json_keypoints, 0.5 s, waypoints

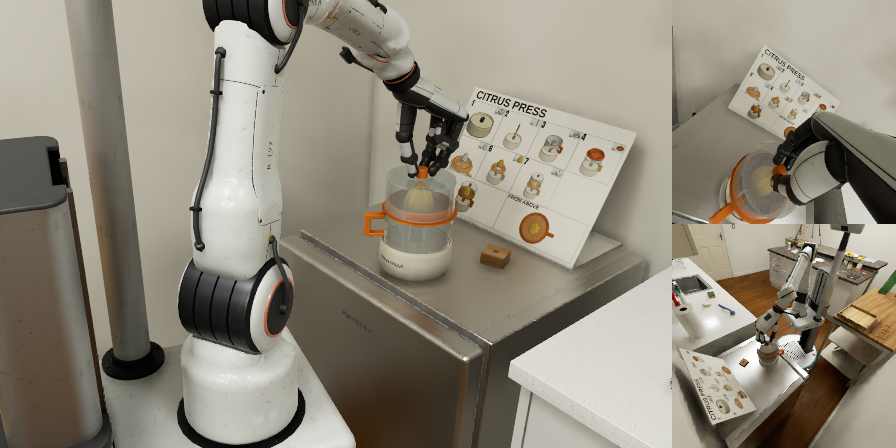R 524 366 219, 0 1 -100, 98 17 0, 15, tips 22 47 177, 34 82 178, 9 84 178, -14 61 80, -31 59 72. Base. Camera -122 -727 706, 35 83 -44, 92 -38 2
{"arm": {"points": [523.7, 365.4, 339.4, 506.7, 363.1, 219.3, 540.7, 369.1, 219.4], "thumb": [21.7, 47.3, 176.8], "index": [34.0, 82.4, 178.2], "middle": [9.0, 83.9, 178.0], "ring": [-14.0, 61.2, 79.6], "little": [-30.8, 58.9, 72.4]}, "base": [0.0, 0.0, 0.000]}

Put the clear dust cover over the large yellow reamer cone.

{"arm": {"points": [523.7, 365.4, 339.0, 492.6, 360.6, 219.0, 554.6, 371.7, 219.1], "thumb": [21.6, 33.9, 176.8], "index": [34.0, 99.2, 178.2], "middle": [9.0, 98.5, 178.1], "ring": [-13.9, 57.4, 88.7], "little": [-30.1, 56.0, 81.5]}, "base": [-0.1, -0.3, 0.000]}
